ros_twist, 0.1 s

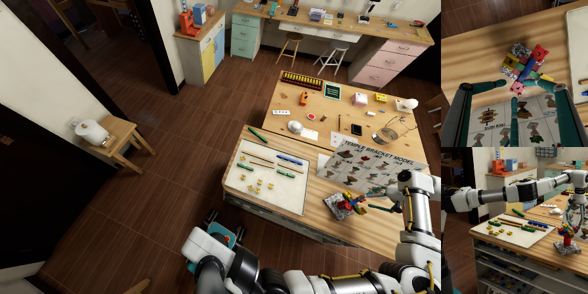R 643 -591 162, 0 2 -100, 60 80 2, 43, tips 0 -28 200, 24 14 199, -24 14 199. Base. Camera 138 22 1006, 41 25 -88, 50 -87 -1

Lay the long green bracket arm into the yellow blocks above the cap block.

twist: {linear: {x: 0.000, y: -0.001, z: 0.011}, angular: {x: 0.00, y: 0.00, z: 0.00}}
gripper: {position: 0.043}
thumb: {thumb_x: 0.000, thumb_y: 0.000, thumb_z: 0.000}
index: {index_x: 0.000, index_y: 0.000, index_z: 0.000}
middle: {middle_x: 0.000, middle_y: 0.000, middle_z: 0.000}
cmd_vel: {linear: {x: 0.000, y: 0.000}, angular: {z: 0.00}}
